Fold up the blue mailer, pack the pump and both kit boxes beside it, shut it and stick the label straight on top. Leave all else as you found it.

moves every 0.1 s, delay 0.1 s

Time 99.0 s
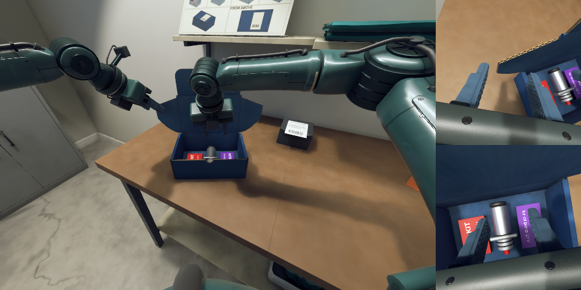C536 R501568363506590544599491505050e566514315 L451551371534572561587500452050e388517277 E491536

R552476505509484506500e571503476
R551477505510481507500e572511469
R549475505512479508500e568518463
R544476514512478508500
R538480522511480508500 L500500500
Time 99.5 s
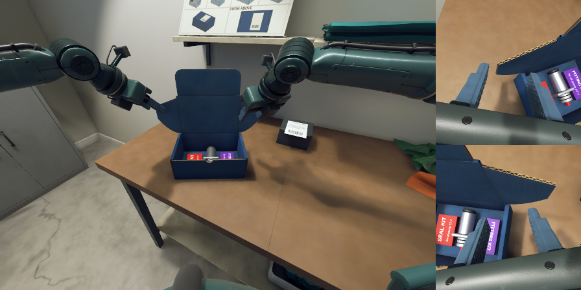C536 R528554366478578558593499538050e603517300 L451550371534571561588500452050e388517278 E491536

R523490516507488505500
R508496506
hold
hold
R495507505 L509512511
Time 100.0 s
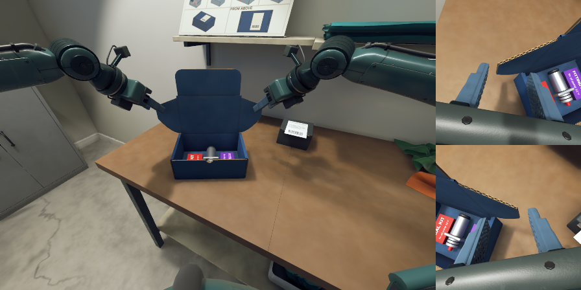C536 R536550371464571560586500551050e614524291 L451550371534571561588500452050e388517277 E491536

R489513510 L516522519500501500500
R487516514 L514517508
R488513511 L508503491499499500500
R491505499 L506495482496496502500
R495500487 L509495481493493504495e508481498
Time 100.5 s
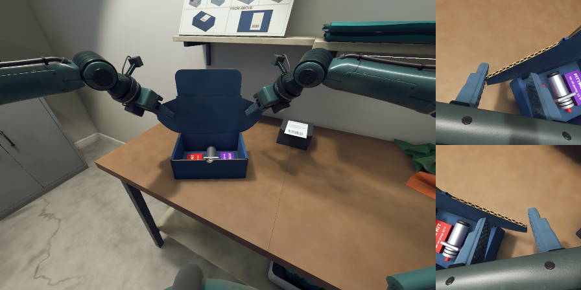C536 R532556376465572560586500551050e610525296 L457556373534572561588500452051e391518281 E491536

R495496481497503498500 L515495481493489503500e514476500
R490494480493507496495e489484505 L521493482495486502500
R482493480493511497500e482479509 L523494489496484501495
R481494482495515498495 L521498497496482501500
R480496489496517498500 L519501503496482501495
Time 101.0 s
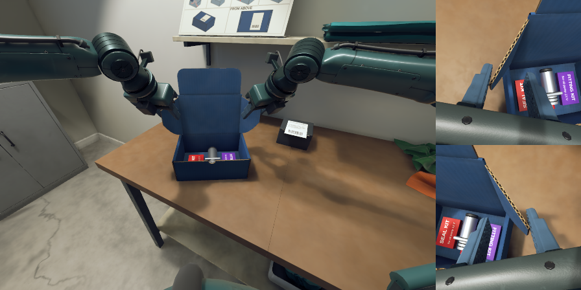C536 R527554368474577558591500541046e606520298 L464554365516580558596500473042e399507282 E491536

R480497496496517498495 L514504506496484501500
R482500502495517499500 L505505505501487500495
R486504505496516499495 L498504502506491499500
R494504503501513500500 L498501500505495499495
R502502501506510500495
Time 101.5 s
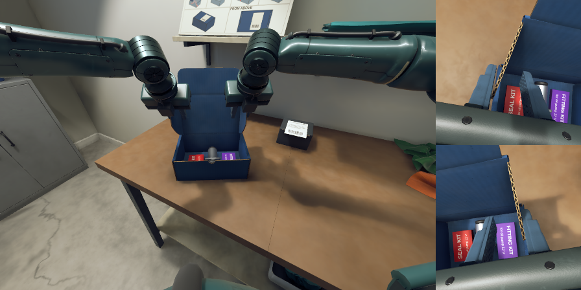C536 R517554366496582556600500508033e590512306 L469555366500579561600500501028e411503287 E491536

R504501501505505501500 L501500500500500500495
R501501500502501500495
L500500500500500500495
R500501500500500500495
L500500501500500500495
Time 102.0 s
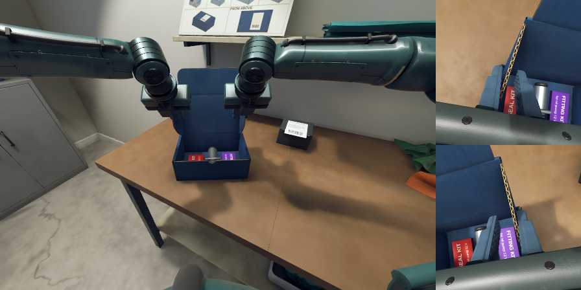C536 R518555366499579561600500501019e589512306 L469555366500579561600499501018e410503287 E491536

R500500500500500500495
L500500500500500500496
R499500500500500500496
L500500500500500500497
R499500500500500500497
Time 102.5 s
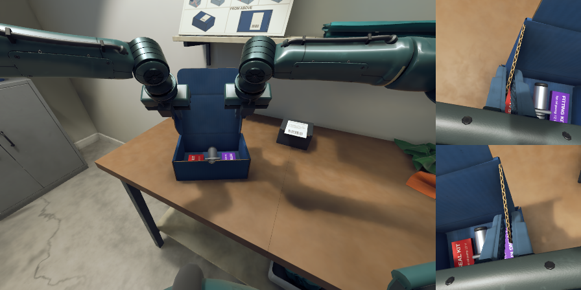C536 R519555366500579561600500501010e589512306 L469555366500579561600499501008e410503287 E491536

L500500500500500500497
R499500500500499500497
hold
L502500500500501500504
hold
R497501497503499501500 L502501498503501500500
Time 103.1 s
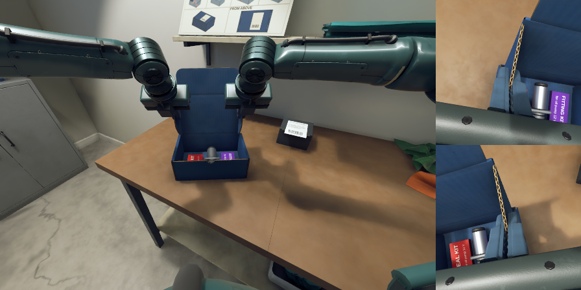C536 R519555366501579561600499500002e589512306 L468555366499579561600500502002e410503287 E491536

R497504492510499501504e506498496 L502504493510500501500
R498507488516498501500 L502507488516501501500
R499509487517498500500 L502509486517501500500
R499510487518498500500 L501511487517501500500e494501497
R499511488518499500500 L501512488517501500500
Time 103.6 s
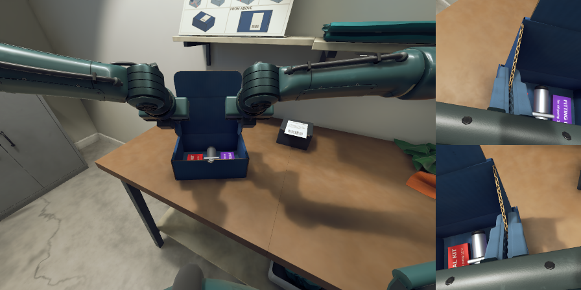C536 R519557362500564576600500500002e592512305 L468557362498564577600500502002e407502284 E491536

R500511489518499500500 L500513488517501500500
R500512490517499500500 L500514490516501500500
R500511491515499500500 L500513491514501500500
L500509495
R500502499501500499500 L500505498500500499500e502500501
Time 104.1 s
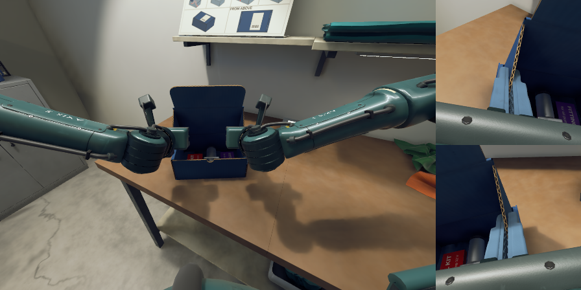C536 R519562357499538593600501501002e591518308 L468562357499537593600501501002e405508287 E491536

hold
hold
R499500500499500499518
Re499495499
R500500500
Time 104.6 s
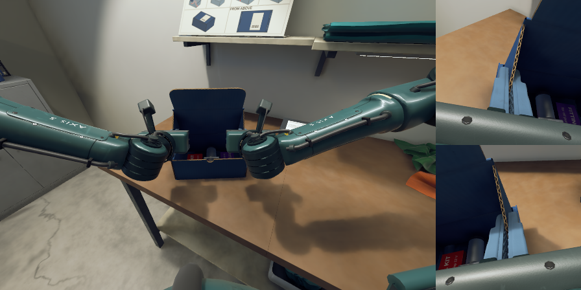C536 R519563356499534594600500501007e590519309 L468563356499533595600500501002e406508287 E491536

hold
R500499498
R500497492
R501494484
R501491476
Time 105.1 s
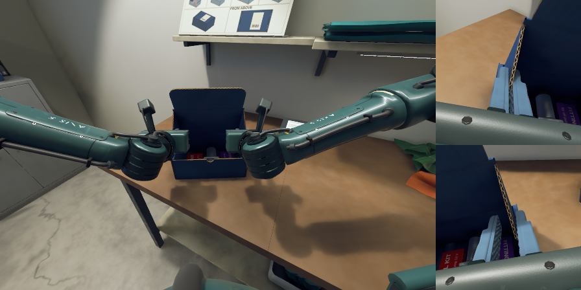C536 R519563354499534594600500501020e590517308 L468562356499533595600500501002e406508287 E491536

R499484474498499501495e500488495
R495473481493498503500e507481488
R491464490489498505495e511479484
R487461494487498506495
R483461495485497506496
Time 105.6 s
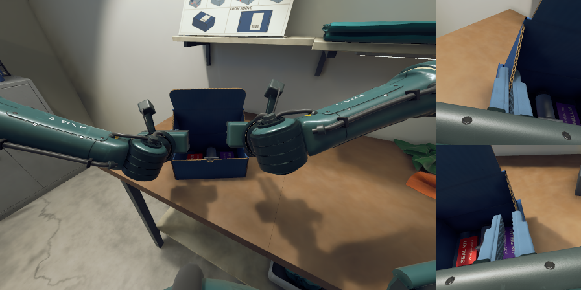C536 R518553344496540591600503503013e592510304 L468563356499533595600500501002e406508287 E491536

R480463497484497506497
R477465499483497507497
R474467503481496508500
R473471510480496508500e483492504
R473476518481496509500
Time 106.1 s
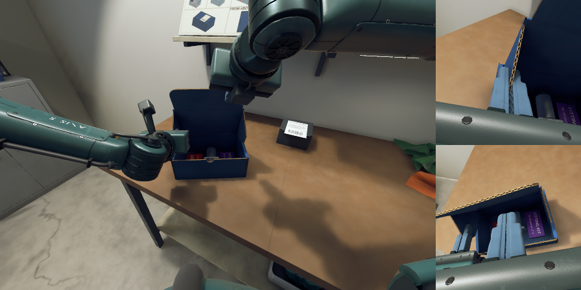C536 R507532342485564575598517505000e590503301 L468563356499533595600500501002e406508287 E491536

R474482525481495511500
R477495531480494512500
R479509531481493511500
R479524524483494510500
R482529511487496509500
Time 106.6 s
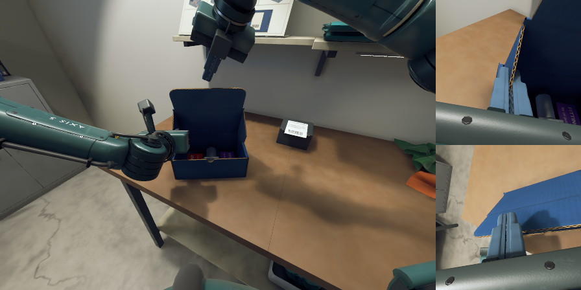C536 R493524356462583541592539505000e578507309 L468562356499533595600500501002e406508287 E491536

R491522493494498507500
R499514481499500505500e518507497
R501512478501501507500e522506495
R500514480501501509500
R500519482501501509500 L500502500498500500504
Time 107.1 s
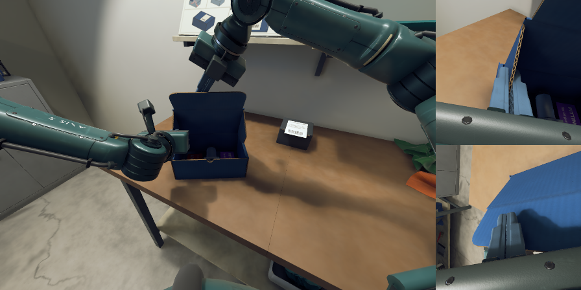C536 R488535354451582530586551503000e583515311 L468563356499533595600500501003e406508287 E491536

R500523484501502508500
R500525488502502508500 L500500502
R499525492502502508500
R499525496503503508500
R499526498501503506500
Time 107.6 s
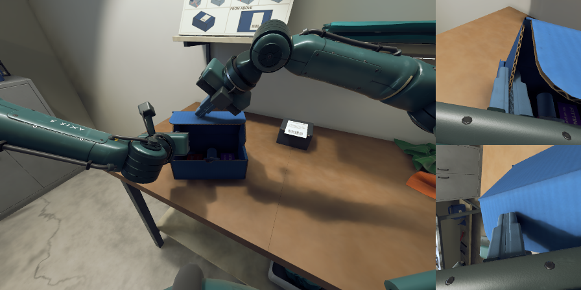C536 R488544347437568537574567503000e594524308 L468564356500533594600500500003e405509288 E491536

R499523499
hold
L499498501499499500500
hold
L500498501500499500518
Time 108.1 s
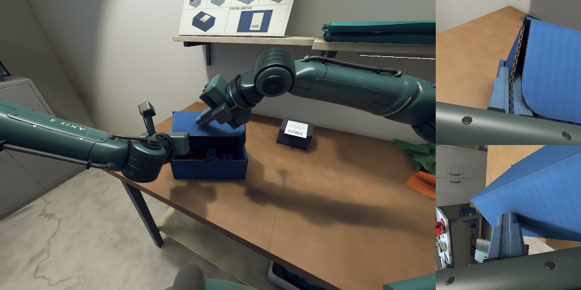C536 R488549346434563541570571503000e597528307 L468564356500534594600500500002e405509287 E491536

hold
R500506500499500499500 L500498501
hold
R498506500
hold
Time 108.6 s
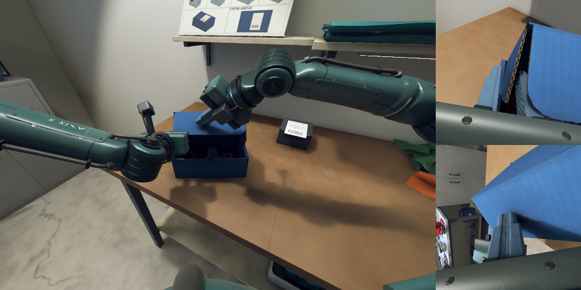C536 R488550346434563541570571503000e597528307 L468563356499533594600500501020e405508287 E491536

L501499498
L501497492
L501494484
L501491475e497490492
L496491477496501498495e488489485
L485496492487505492500e466496471
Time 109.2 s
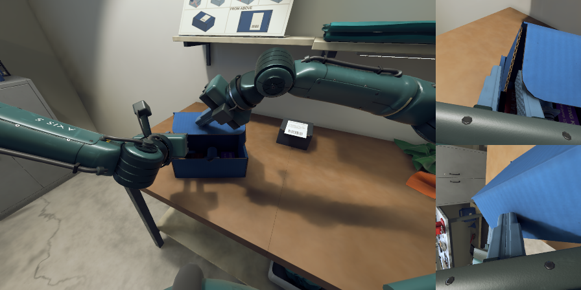C536 R488549346434563540570571503000e597528307 L468561351499533594600500501020e404506285 E491536

L477500510481508487495e455502462
R500505502 L478501523479510485495
L486500530479510485496
L494499532482509486497e493509499
L500499533484509486500e497522513
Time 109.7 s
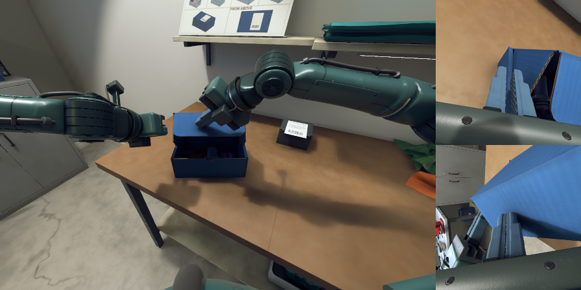C536 R488550346434563540570571503000e597528308 L459560355521560577597478490008e389506271 E491536

L506501534482509487497e503534526
L514502535480510486500e514537535
L523505529479511486500
L529505523479511486500
L535505515479511486500
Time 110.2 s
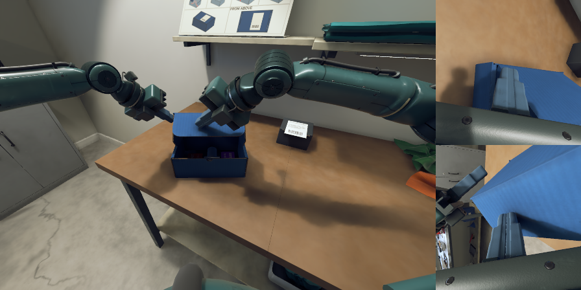C536 R488550346434564540570571503000e597528308 L465561373550573546585449487000e395522286 E491536

L538506508479511486500
L541507500479510486500
L541507494480509487500
R501505502500502499500 L528507491486506491500
R501508502500505499500 L510507489
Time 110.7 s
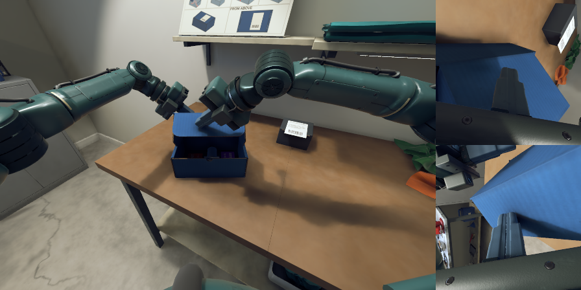C536 R488550346434564540570571503000e596528308 L484563375573568507569427496000e421534302 E491536

R501514500501505498500e500498500 L499505491
R501520498502504497500 L499503493
R502522498502504497500 L499503493e491496498
R502522497502504496500 L499503494
R502521498503504496500 L499503494
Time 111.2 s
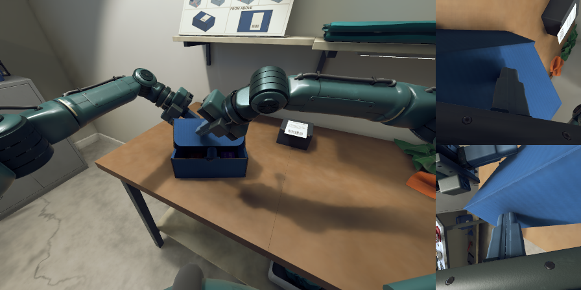C536 R488556344438564545572570500000e596528308 L489566371577564500564423499000e418536301 E491536

R502520499503504496500 L499504494
R502514501502503497500
hold
L500502498
hold
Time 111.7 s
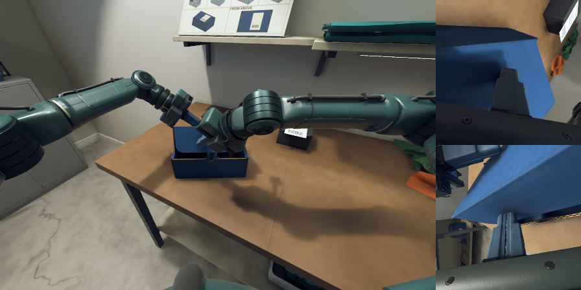C536 R488565342443565550575566499000e594530309 L489567369577564500564423499000e416536300 E491536

R500501503
R500508503502500499500 L500503498499500500500
R501517503503500498500 L500505499499499500500
R501515503 L500507497
R501506503501501498500 L500509495
R500498497 L500510494499500503500
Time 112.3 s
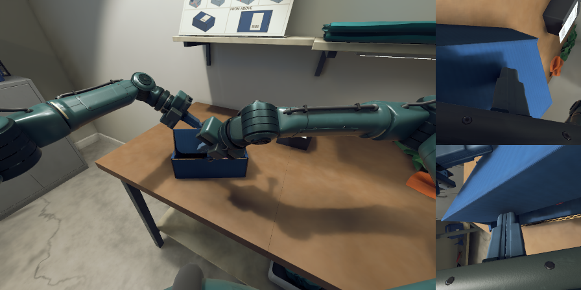C536 R488569343444565552576565501000e594533310 L489567368577564501564423500000e415537300 E491536

R501493490e500492499 L500511494499500506500
R509484482e509487493 L500511494499500508500
R518476478 L499512493499501509500
R514482483 L499512494500501509500
R506493494 L499513496500500509500
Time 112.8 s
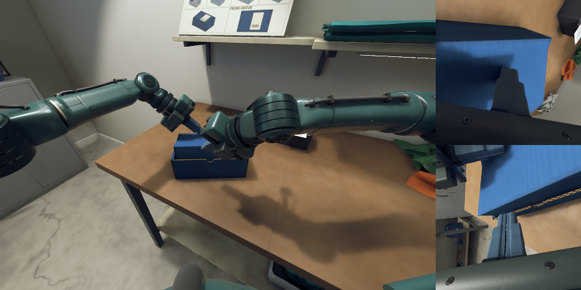C536 R492563335445565552577564500000e597528307 L489571366571570501570429501000e414535300 E491536

R500500500500500500500 L499512498500500508500
L498511498500500508500
L498510498499500507500
L498510498499500506500
L498509499
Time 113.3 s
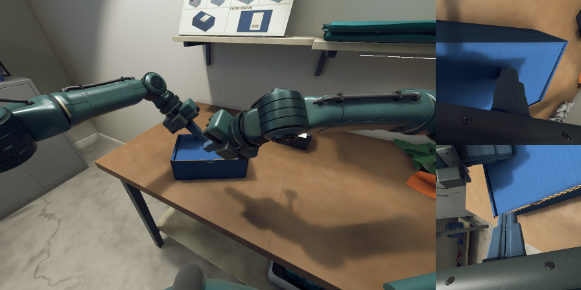C536 R493561333445565553577564501000e599527306 L489575364561579501579439500000e416532300 E491536

hold
R500500501 L498508499499500502500
hold
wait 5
R515498508502496489500 L498501499
R531497516504492478519 L498493499
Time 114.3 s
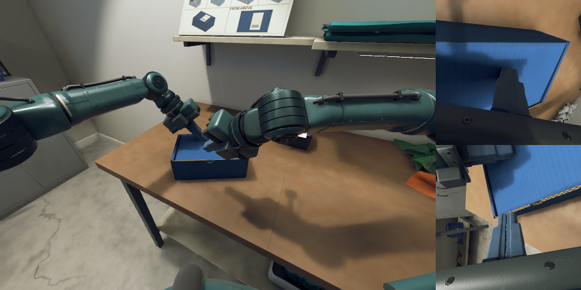C536 R493561333445565553577564501000e599527306 L489575364560580501580440500000e416531300 E491536

R538500519505491474500 L499482500e503487499
R539506518505490474500 L499474500499500500500
R539509518505490474500 L494474501497502494500
R540510519506491473500 L488478502495504488500
R539509519506491473500e503493495 L483488502492505484500
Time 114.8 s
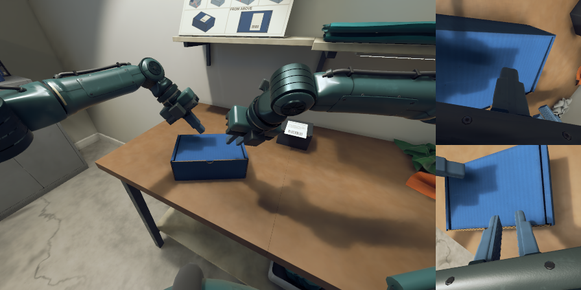C536 R511562341467579551594528517019e603523301 L488567364560580499580440501000e417528300 E491536

R539509519505490473500e503493495 L484496502492506483500
R540509520505490473500e502496496 L490501502495504489500
R539509519506491473500e503498497
R539508518506491474500e503499497
R539507519506490473500
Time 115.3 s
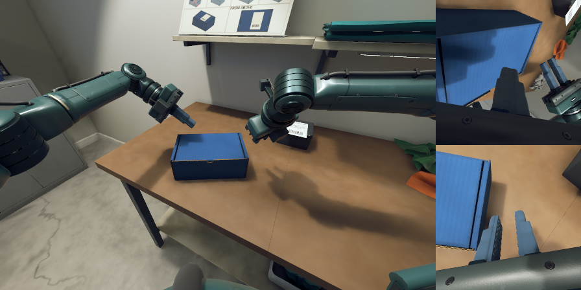C536 R535568353502582558589472536019e605520298 L481562365576563486564423503000e418535301 E491536

R539507520506491473500
R538508520505491473500
R538508520505490473500
R538506520506490474500e506503495
R537506519506491474500e506502495
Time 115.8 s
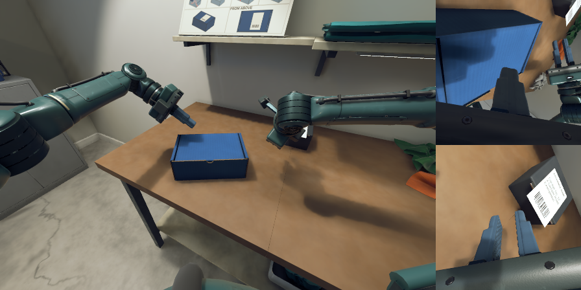C536 R554572362527569567560433544019e608522297 L481562365576563486564423503000e418535301 E491536

R534505518505491475500e506507496
R521504511503495484500e506508497
hold
hold
hold
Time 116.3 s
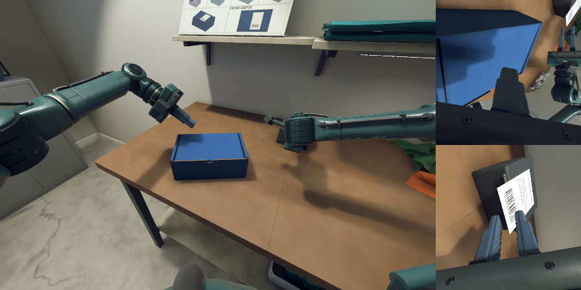C536 R570574370541550576523413544019e611524295 L481562365576563486564423503000e418535301 E491536

hold
hold
R505506508
R510511516500499500500e502510501
R511511516e502511501 L500500500
R507507512500500500500e502509501
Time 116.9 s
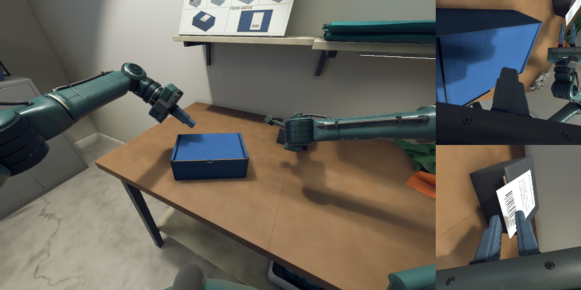C536 R572576374541550576523413544019e611526295 L481562365576563486564423503000e418535301 E491536

R503500507
R502494503
R501491501
R501492501500500500495
hold
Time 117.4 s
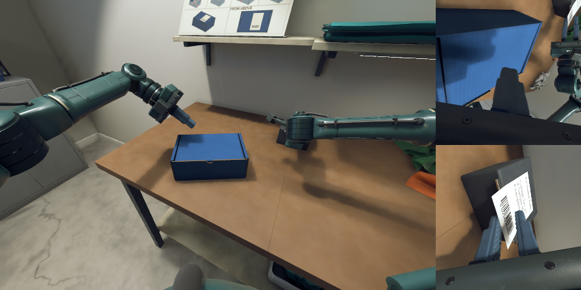C536 R574576377541550576523413544019e612528295 L481563365576563486564423503000e418535301 E491536

R500500499500500500495
hold
R500501499500500500497
hold
R500501500500500500497
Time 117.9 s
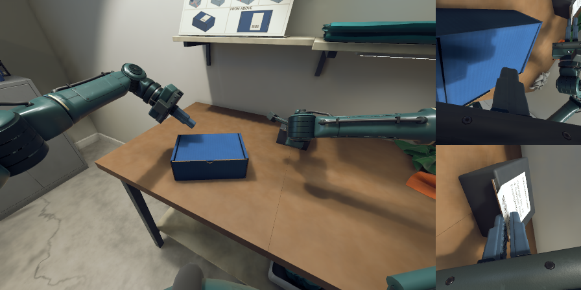C536 R574575377541550576523413544005e612528295 L481563365576563486564423503000e418535301 E491536

hold
hold
hold
hold
R500495501
R500488502
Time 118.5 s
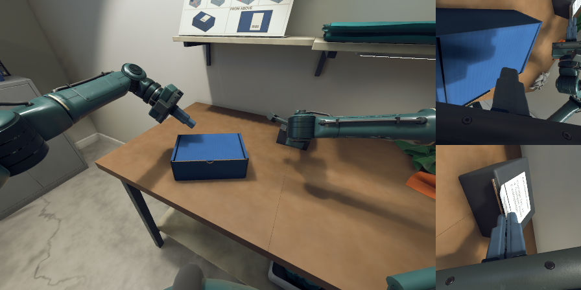C536 R574575377541550577523413544000e612528295 L481563365576563486564423503000e418535301 E491536

R501479504
R503474505
R503468505
R499464503
R486467498499497500500e495484499
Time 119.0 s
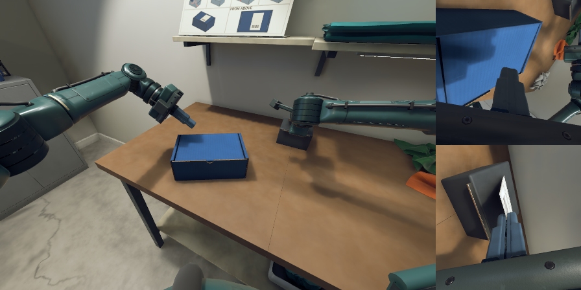C536 R575564379541550576523413544000e612525293 L481563365576563486564423503000e418535301 E491536

R472474493497494501500
R462482489496493501500
R458490488496492501500
R455494487496491501500e484488510
R455496487496491501500e482487510
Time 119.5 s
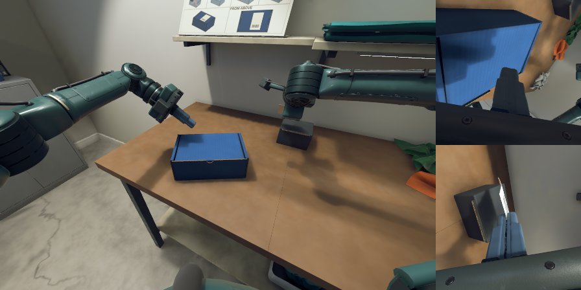C536 R560551375532554578519416551000e607517295 L481562365576563486564423503000e418535301 E491536

R455497487496491501500e480488511
R455498486495491501500
R455498486495491501500
R455499486496491501500
R456499487496491501500e476492510
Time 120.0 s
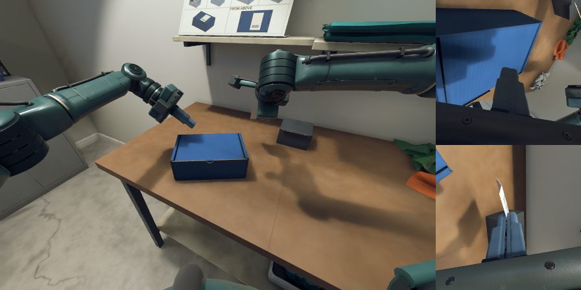C536 R535549368518561577511421560000e596511302 L481562365576563486564423503000e418535301 E491536

R455499487496491501500e475491509
R455499487496491501500e474493509
R455501486495491502500e474495509
R456504486495491502500e474497509
R460506487496492501500e475499508
